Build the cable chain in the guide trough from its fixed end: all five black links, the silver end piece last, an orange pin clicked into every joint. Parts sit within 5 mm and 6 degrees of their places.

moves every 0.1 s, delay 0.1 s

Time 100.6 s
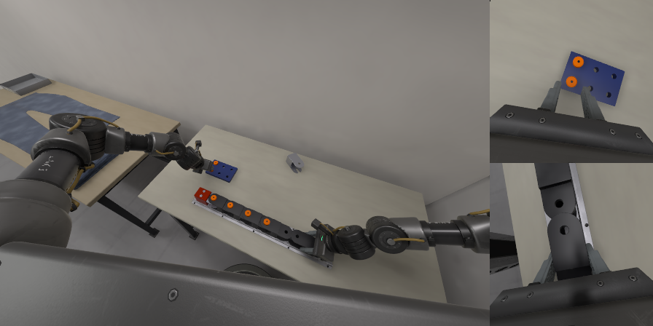C553 R560684288459589518542500591052e644588271 L454675376514588545595500470039e396576326

R494501503
R494501503
R494501503
R495501503
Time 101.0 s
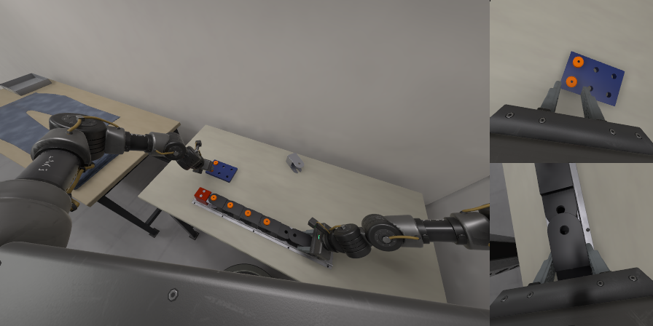C553 R558684289459589518542500591052e642589273 L454675376514588545595500470039e396576326

R495501503
R494501503
R494501503
R494501503
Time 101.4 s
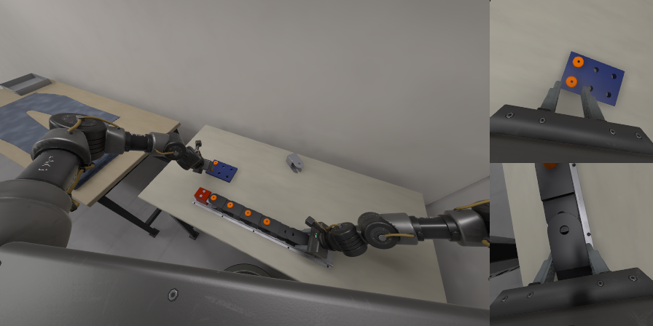C553 R555684290459589518542500591052e641590275 L453675376514588545595500470039e396576326

R495501503
R494501503
R494501503
R494501503
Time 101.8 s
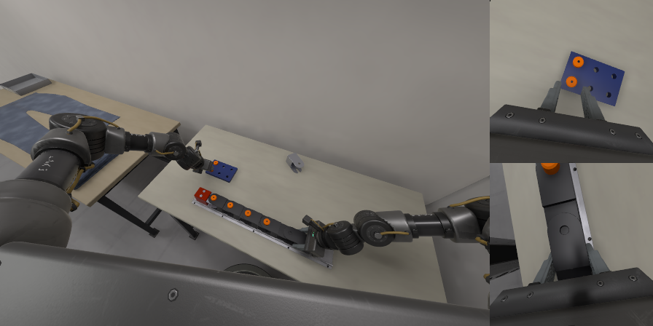C553 R553684291459589518542500591052e639590277 L453675376514588545595500470039e396576326

R494501503
R494501503
R494501502
R495501502
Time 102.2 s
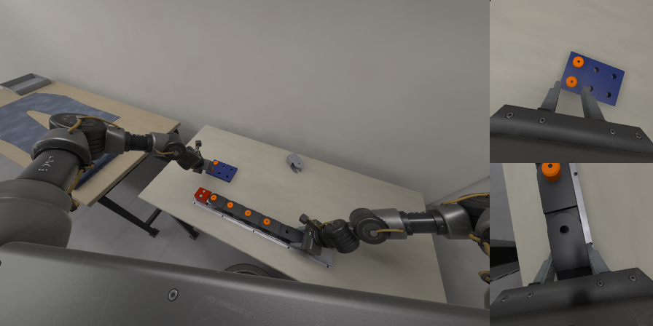C553 R551684292459589518542500591052e637591279 L454675376514588545595500470039e396576326

hold
hold
hold
R500501500500501500522 L501504502
R500500500 L502509505
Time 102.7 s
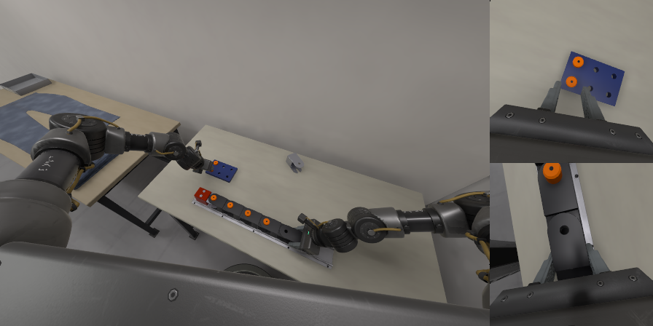C553 R550684292459589518541500591052e636592280 L453675376514588545595500470039e396576326

L503517509
L504520511
L503519509
L503513507
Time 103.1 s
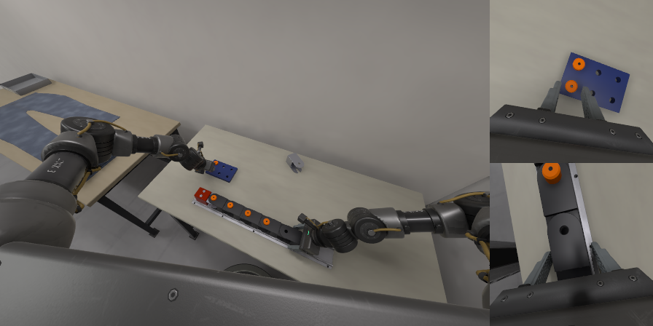C553 R550684292459590519542500591074e636592280 L454681379514588545595500470039e400580326

L501508503
L501504502
hold
hold
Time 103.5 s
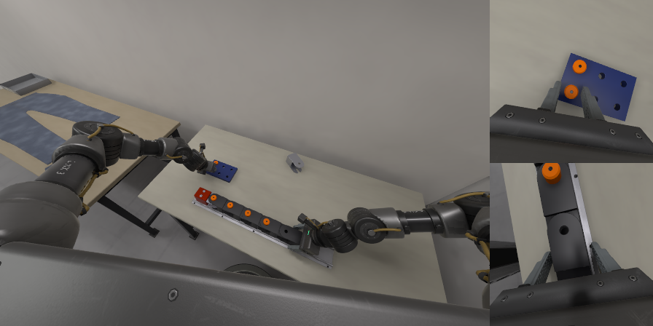C553 R550684292459589519542500591074e636592280 L455685381514588545595500470039e402583327

hold
L500500500500500500474
hold
hold
hold
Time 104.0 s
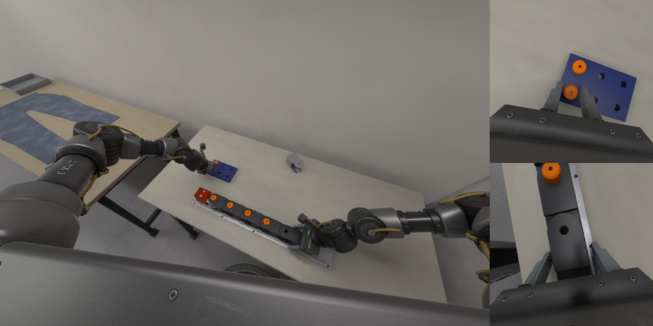C553 R550684292459589519542500591074e636592280 L455685381514588545595500470026e403583327

hold
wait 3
R500492500 L499493500
R500483500e502488505 L500484499
R500468502500501500500e504478508 L504468496500503500500e491476504
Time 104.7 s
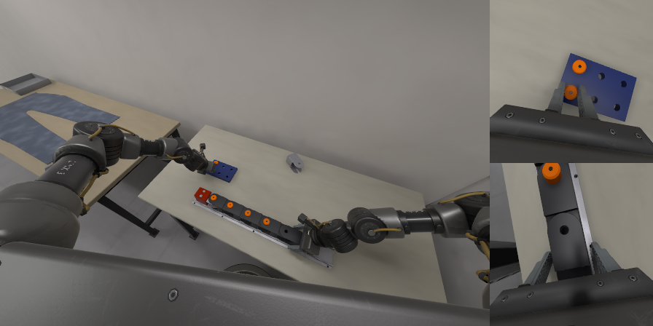C553 R550683292459590519542500591074e636591280 L455684381514588545595500470025e402582327

R501459506500503500508e505470511 L509458491500507500500e489469504
R505460522501507501500e504466512 L518458482500510500500
R509469539501510501500 L528466471499510500500
R511482552501512501500 L536478463499510500500
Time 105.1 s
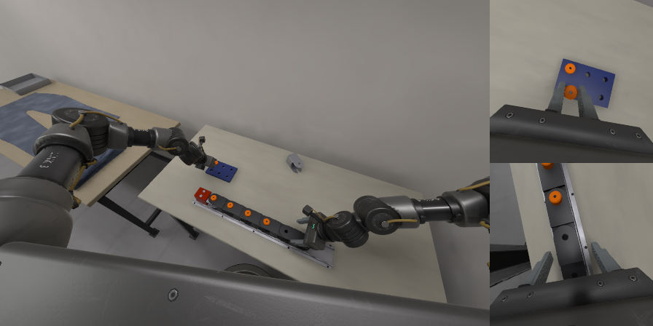C553 R551669296460589521546500589074e638581284 L459670377518588544593500462025e398572328

R512493557501513501500 L540489461500510500500
R513501558501513501500 L541497459500511500500
R514502559501513501500e493494511 L542499458500511500500e525503508
R513503558501512501500e491495512 L541500457499510500500e529503510
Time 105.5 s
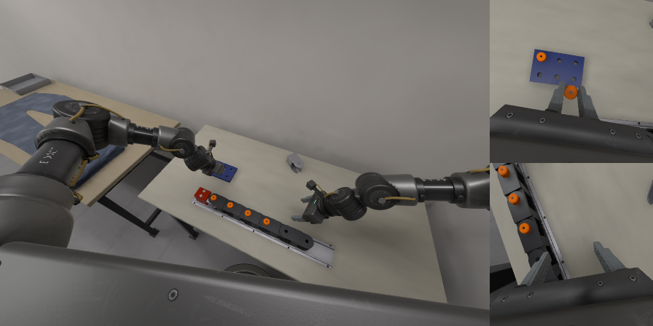C553 R556665317463588529561500579082e637574287 L474664362524588541586500449025e403570330

R513503557501512501500e489497513 L541500457499510500500e532504510
R513503558502512501500e488500513 L541500457500511500500
R514502559502513501500e486501514 L542500457500511500500
R514503557501513501500e484502515 L541500457500510500500
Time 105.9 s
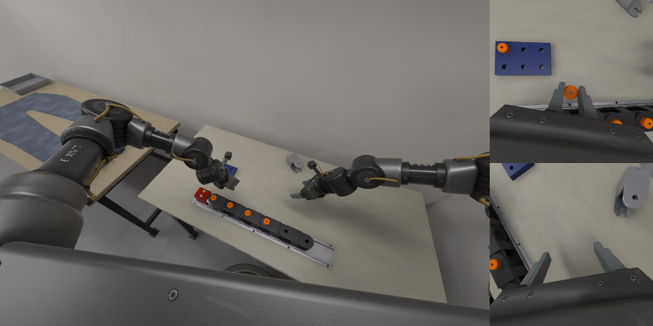C553 R561666341467587536574500568082e633572293 L491663345529588537578500437025e415572334

R514503557501513501500e481504516 L541500457500510500500
R514503557502513501500e479505517 L541499457500510500500
R514503557502512500500 L541499457499511500500
R513502555502512500500 L541500457499511500500
